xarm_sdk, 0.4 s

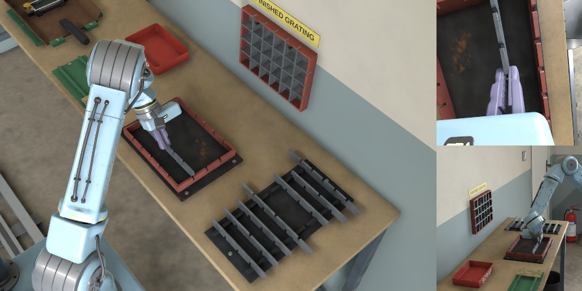R 443 230 47, 0 -56 -83, -100 0 0, 5. Base. Camera -5 -535 1145, 40 48 -78, 77 -64 0
arm.set_servo_cartesian([442.7, 230.5, 47.4, 179.8, -33.7, -89.8])
arm.set_gripper_position(54)
base.move(0.0, 0.0, 0.0)

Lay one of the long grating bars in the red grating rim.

arm.set_servo_cartesian([442.8, 230.5, 37.6, 179.8, -33.8, -89.8])
arm.set_gripper_position(0)
base.move(0.0, 0.2, 0.0)
